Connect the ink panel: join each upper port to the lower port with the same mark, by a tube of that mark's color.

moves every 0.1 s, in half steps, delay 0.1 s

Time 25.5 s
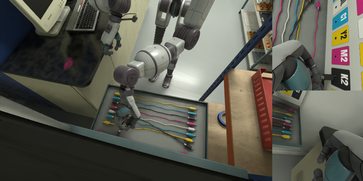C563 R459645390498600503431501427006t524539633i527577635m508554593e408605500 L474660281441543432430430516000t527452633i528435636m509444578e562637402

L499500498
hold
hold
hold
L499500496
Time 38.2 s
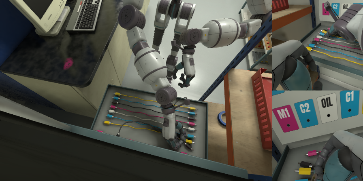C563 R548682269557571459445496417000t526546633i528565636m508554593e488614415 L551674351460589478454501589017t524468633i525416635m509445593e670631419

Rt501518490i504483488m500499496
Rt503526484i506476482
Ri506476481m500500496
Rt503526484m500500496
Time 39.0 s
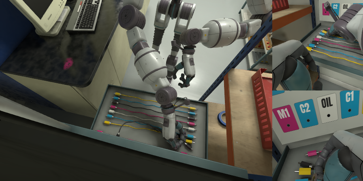C563 R548682268557571459445496417000t526547633i528564636m509554585e488614415 L551674351460589478454501589017t524468633i525416635m509445593e670631419

R499472498t503526483m500500496e472478489
R498464499i506475480m500501497e467470486
R498474501t503526483e476476490
Rm500502499
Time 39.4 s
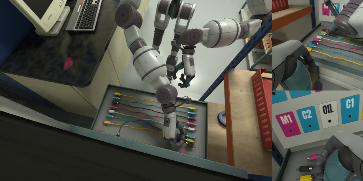C563 R548677268557571459445496417000t526547633i528565636m509554580e484611413 L551674351460589478454501589017t524468633i525416635m509445593e670631419

hold
hold
R500498500
R490494509501504498500
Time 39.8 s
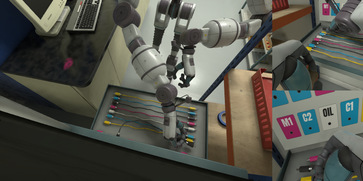C563 R548676268557571459445496417000t526548634i528565636m509556579e482610413 L551674351460589479454500589017t524468633i525416635m509445593e670631419

R475486521501510496500e457506516
R453478540502518491500e427508528
R436468553503526489500e411518545
R424462564505530486500e411528560
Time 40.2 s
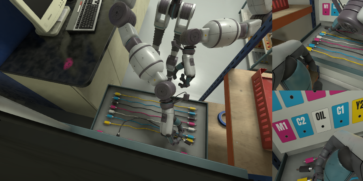C563 R543673272556569455439499421000t526548634i528565636m509556579e474611416 L551674351460589479454500589017t524468633i525416635m509445593e671631419

R420460570505532486500e419530566
R416454565503532487500e426522564
R415458559505532486500e435518559
R409460548504532484500e444512551
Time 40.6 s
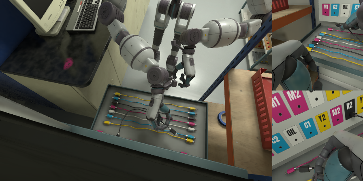C563 R526664286551566445423507437000t526548634i528565636m509556579e457616429 L551674351460589478454501589017t524468633i525416635m509445593e671631419

R407456538504532484500e458516549
R402452529505532486500
R400458528505532486500
R399454526505532486500e464498529
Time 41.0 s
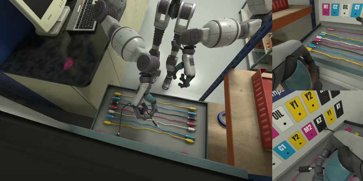C563 R506655294544562436412518456000t526548634i528565636m509556579e447619439 L551674351460589479454500589017t524468633i525416635m509445593e671631419

R399454526505534486500e465492524
R398452522505534486500e468490519
R398456520505534486500e471490516
R399456518505532486500e474486511
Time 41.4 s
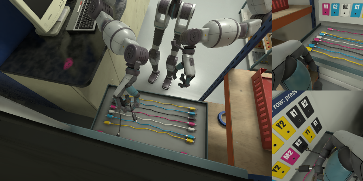C563 R485645299535560428406528478000t526548634i528565636m509556579e439618445 L551674351460589479454500589017t524468633i525416635m509445593e671631419

R398454514505532486500e479484506
R397450510505534486500e482480501
R400456507506534486500e484480494
R411462500505532488500e492480486
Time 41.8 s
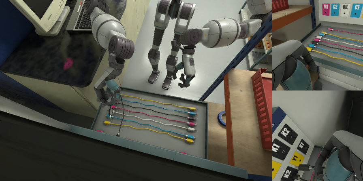C563 R463635302523559423407538501000t526548634i528565636m509556579e434615447 L551674351460589479454500589017t524468633i525416635m509445593e671631419

R425472490505528488500e500482479
R450486476504524491500e512484468
R470498467503518495500
R487506468501512498500
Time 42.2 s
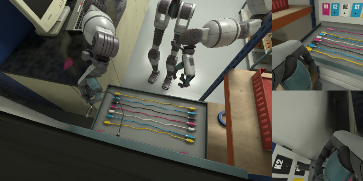C563 R447629300513560421413546521000t526548634i528565636m509556579e434612444 L551674351460589478454501589017t524468633i525416635m509445593e670631419

R494504477501508498500
R499502488
hold
hold
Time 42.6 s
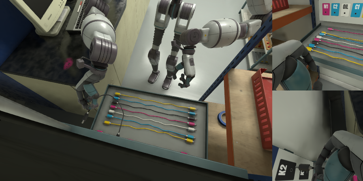C563 R445630295510561421416547526000t526548634i528565636m509556579e437610438 L551674351460589479453500589017t524468633i525416635m509445593e670631419

hold
hold
R503500495506498498500
R503498489512494497500
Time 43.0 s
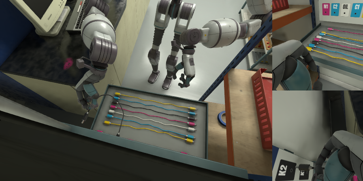C563 R445630295509561421416547526000t526548634i528565636m509556579e437610438 L551674351460589479454501589017t524468633i525416635m509445593e670631419

R503496487516494498500
R503498489514494498500
R504498493510496497500
hold
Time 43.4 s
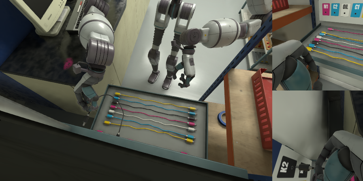C563 R446629293513567427416546527000t526548634i528565636m509556579e439607434 L551674351460589479453501589017t524468633i525416635m509445593e670631419

hold
hold
R498496494
R497494488
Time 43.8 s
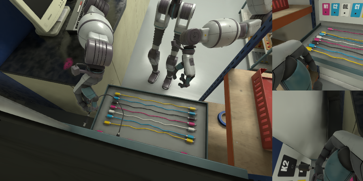C563 R446629293515569429416546528000t526548634i528565636m509556579e439606433 L551674351460589479454501589017t524468633i525416635m509445593e670631419

R499496488
R498502492
R498504494
R496504495
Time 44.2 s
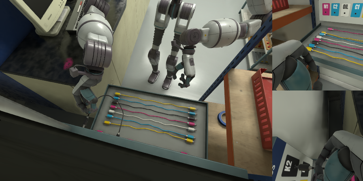C563 R446629291515569429416546528000t526548634i528565636m509556579e440605431 L551674351460589479453500589017t524468633i525416635m509445593e670631419

R498506494
R498506494
R498504494
hold
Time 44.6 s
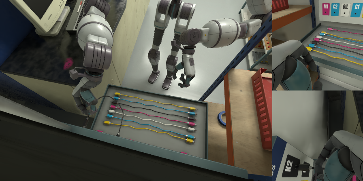C563 R445630290515569429416546528000t526548634i528565636m509556579e441605431 L551674351460589479454501589017t524468633i525416635m509445593e670631419

R499500498
hold
R499500498
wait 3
R501500504e493496504
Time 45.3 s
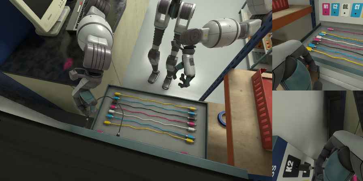C563 R445630289515569429416546528000t526548634i528565636m509556579e441605430 L551674351460589479454501589017t524468633i525416635m509445593e670631419

R502500506
R502498506
R501498504
R500498500
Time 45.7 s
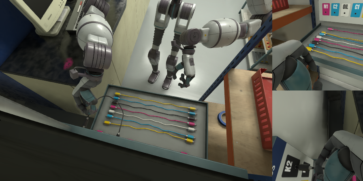C563 R445630290514569429416546528000t526548634i528565636m509556579e440604431 L551674351460589479454500589017t524468633i525416635m509445593e671631419

R499498496
R500500494
R498500494
R499500496
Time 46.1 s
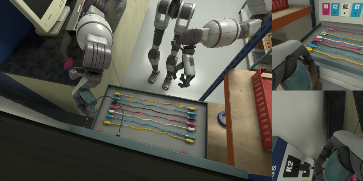C563 R445629289515569429416546528000t526548634i528565636m509556579e440604430 L551674351460589479454501589017t524468633i525416635m509445593e671631419

hold
hold
R499500496
R497502490
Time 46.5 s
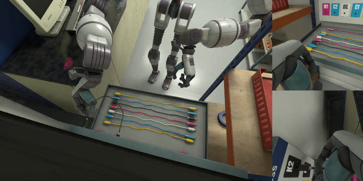C563 R445629289515569429416546528000t526548634i528565636m509556579e440604430 L551674351460589478454501589017t524468633i525416635m509445593e670631419

R498502486t503526483
R498500484
R496500485
R496502485
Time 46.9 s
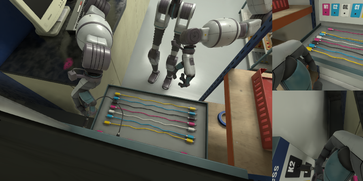C563 R445629288514569429416546528000t526548633i528565636m509556579e441603429 L551674352460589478454501589017t524468633i525416635m509445593e670631419

R497504482
R499504480
R499504480
R499504482
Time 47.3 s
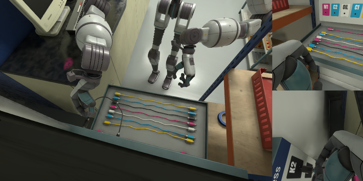C563 R444629287514569429416546528000t526548633i528565636m509556579e442603429 L551674352460589478454501589017t524468633i525416635m509445593e670631419

R497504482
hold
hold
hold
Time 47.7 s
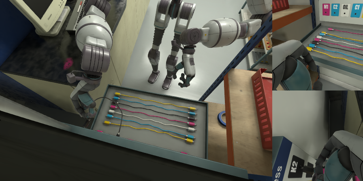C563 R444629286515569429416546527000t525548634i528565636m509556579e442603428 L551674352460589478453501589017t524468633i525416635m509445593e671631419

R498502486
R497502480
R496502478
R496502478
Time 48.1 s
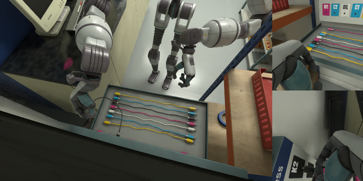C563 R444630285515569429416546527000t524548634i528564636m509556579e443602427 L551674352460589478453501589017t524468633i525416635m509445593e670631419

R497502480
R497500480
R496500478
R496500478
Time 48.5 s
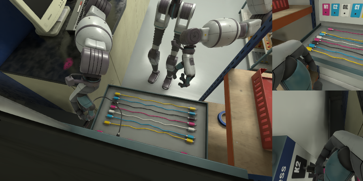C563 R444630284515569429416546528000t524548633i528564636m509556579e444602426 L551674352460589478454501589017t524468633i525416635m509445593e670631419

R496502478
R498502478
R498502478
hold
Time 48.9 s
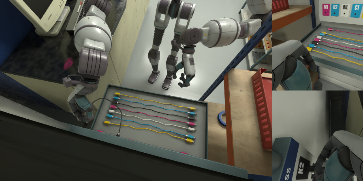C563 R443628282514568428416546527000t524548633i528564636m509556579e444600425 L551673352460589478454501589017t524468633i525416635m509445593e670631419

hold
hold
hold
R502508493t504524484i505477482
R504506499t503514491i503488490m500499505
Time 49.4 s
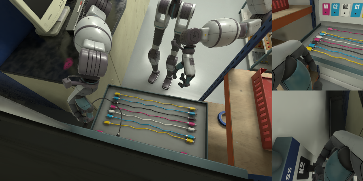C563 R443629282514569429416546528000t524548633i528564635m509556579e445600424 L551674352460589478454501589017t524468633i525416635m509445593e670631419

R502506499t501499498i500504498m500500507
Rt500492500i498512500m500498510
Rt500490501i498513501m500499506
Rt500492502m500501504
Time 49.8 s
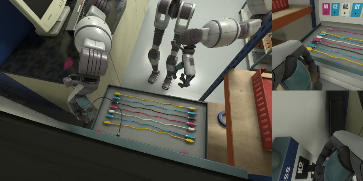C563 R443629282515569429416546527000t524546631i528569634m509555586e444601425 L551674351460589479453501589017t524468633i525416635m509445593e671631419

Rt500497501i500503501m500500503
Rm500500504
Ri500499500
hold
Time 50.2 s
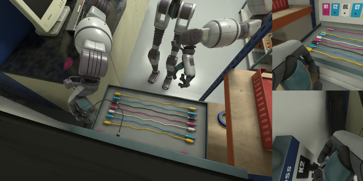C563 R443629282515569429416546528007t524539633i526578636m509554592e445601424 L551674351460589478453501589017t524468633i525416635m509445593e671631419

hold
R504502505495498504500
R508502514488496510500
R513508523481494514500
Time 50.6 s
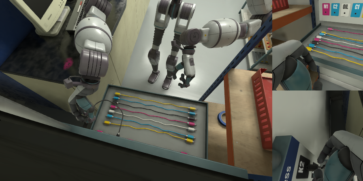C563 R444629282514568428415546527007t524539634i526577635m509555593e444601425 L551674351460589479454500589017t524468633i525416635m509445593e671631419

R513506525477492515500
R514512519482494511500
R508510508
R506508500496500501500
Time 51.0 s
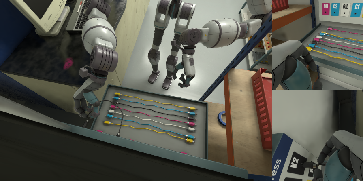C563 R446631286511559420410541517007t524539634i526578635m509555593e440609434 L551674351460589479454500589017t524468633i525416635m509445593e671631419

hold
hold
hold
hold
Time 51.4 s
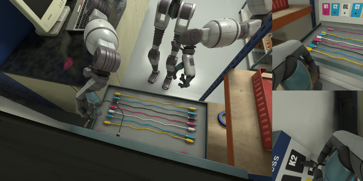C563 R447632286511558419410541517007t524539634i526577635m509555593e441610435 L551674351460589479454500589017t524468633i525416635m509445593e671631419

hold
hold
hold
hold
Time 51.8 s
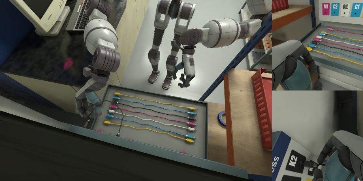C563 R447632286511558419410541517007t524539634i526577635m509555593e441610435 L551674351460589479454500589017t524468633i525416635m509445593e670631419

R500500506
R499500513e488498510
R499500513
R499498504
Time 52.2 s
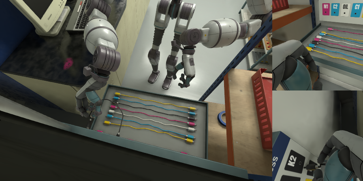C563 R447632288511558419410541517007t524539634i526577635m509555593e440610436 L551674351460589479454500589017t524468633i525416635m509445593e671631419

hold
hold
hold
hold
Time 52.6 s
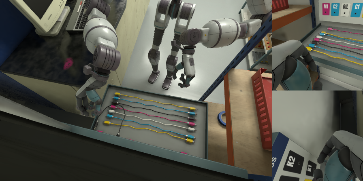C563 R447632288511558419410541517007t524539634i526577635m509555593e439610437 L551674351460589479454500589017t524468633i525416635m509445593e671631419

Rt500501500i500499500
Rt500505500i501495500
hold
Rt500504500i501495500
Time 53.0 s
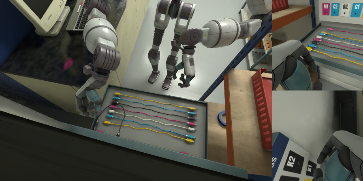C563 R447632288511558419410541517003t524542634i527575635m509555593e439610437 L551674351460589479454501589017t524468633i525416635m509445593e670631419

Rt500503500i500495500
Rt500503500i500495500
Rt500504500i500495500
Rt500504500i501496500
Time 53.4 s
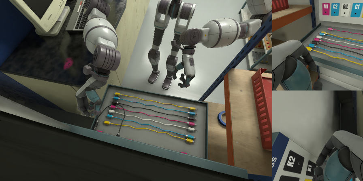C563 R447632288511558419410541517000t524546634i527568636m509555593e439610437 L551674351460589479454500589017t524468633i525416635m509445593e670631419

Rt500504500
Rt500500499i500499499
Rt501506497i501494497m500500498
Rt501504498i501495498m500499496
Rt501506497i501494497
R501500502t500503498i500497498m500500497
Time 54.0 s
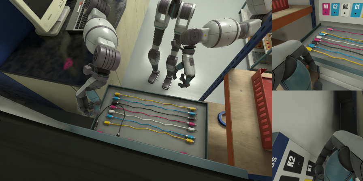C563 R447632288511558419410541517000t524549633i528565635m509554591e439610437 L551674351460589479454500589017t524468633i525416635m509445593e670631419

R503498510t500499499i500502499m500500499
R504494522t500491500i499510500m500500502
R508492537501500502500t500486503i498516501m500500503
R512494553504500505500t500488501i498514501m500500504
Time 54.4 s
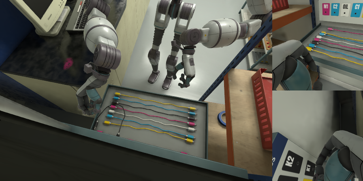C563 R447631290511558419410541517000t524546632i528568634m509554589e438611438 L551674351460589479454500589017t524468633i525416635m509445593e671631419

R514508558511500509500e481508528
R514524558516502514500e486502518
R511540553522502521500
R511554549528502526500
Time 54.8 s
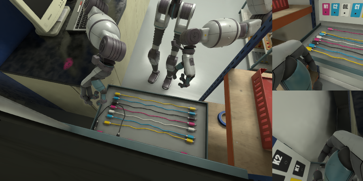C563 R449633302507563423408534520013t524535634i526582635m509554593e435613444 L551674351460589478454501589017t524468633i525416635m509445593e671631419

R510560545531502529500i500499500
R510560545531504529500t500501500e511500487
R511558547531504529500e511500487
R511558547531504529500e515502486
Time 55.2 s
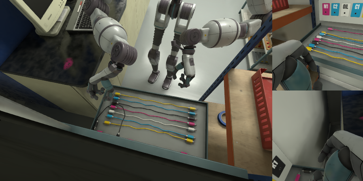C563 R451645313492577437404511526012t524535633i526581635m509554593e436614443 L551674351460589479454500589017t524468633i525416635m509445593e670631419

R510558545530504527500
R509554541527502524500
R509542531521502517500
R504528522514502513500
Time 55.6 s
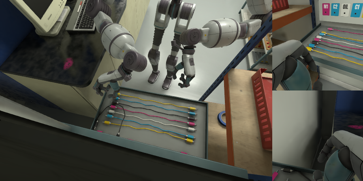C563 R452657323475585454405487527011t524536633i526581635m509554593e439615441 L551674351460589478453501589017t524468633i525416635m509445593e670631419

R501514510
R501506504503500503500
hold
hold
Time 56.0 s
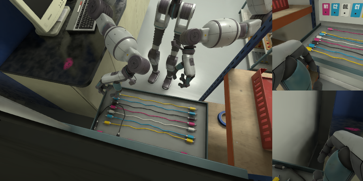C563 R452661326469586459406479527011t524536633i526581635m509554593e441616441 L551674351460589479454501589017t524468633i525416635m509445593e670631419

R500502500501496498500
R502502499501490498500
R502500499501482496500e474490518
R504500499501474496500
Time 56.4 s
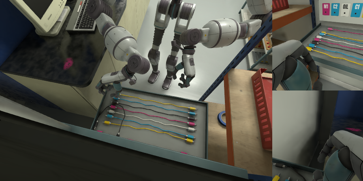C563 R453661326471587459405479524011t524536633i526581635m509554593e440616441 L551674351460589479454500589017t524468633i525416635m509445593e671631419

R501500498500468494500
R504504499502464493500
R503502497502462493500e452482538
R505500496500460494500
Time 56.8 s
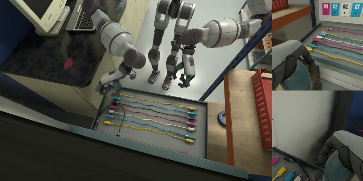C563 R454662325483588455402483503011t524536633i526581635m509554593e432614448 L551674351460589479454500589017t524468633i525416635m509445593e671631419

R503502497500460492500
R503504497502460491500
R503500497502460491500e456474535
R505500496500460494500
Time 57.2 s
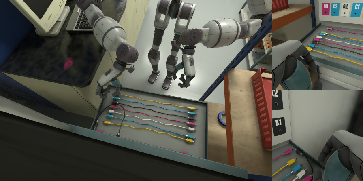C563 R456662324500589454404487475011t524536633i526581635m509554593e423610455 L551674351460589479454500589017t524468633i525416635m509445593e671631419

R505502495500460494500
R503502495502460491500
R501500496502460491500e466468526
R503502495502460491500
